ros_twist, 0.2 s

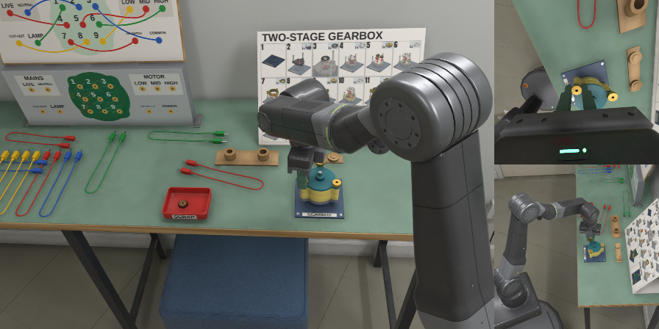R 555 81 91, 0 0 -100, 82 -58 0, 19. Base. Camera -88 352 861, 68 -15 -71, -29 -95 -8

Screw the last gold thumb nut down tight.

twist: {linear: {x: 0.000, y: 0.000, z: 0.000}, angular: {x: 0.00, y: 0.00, z: 0.00}}
gripper: {position: 0.034}
cmd_vel: {linear: {x: 0.000, y: 0.000}, angular: {z: 0.00}}
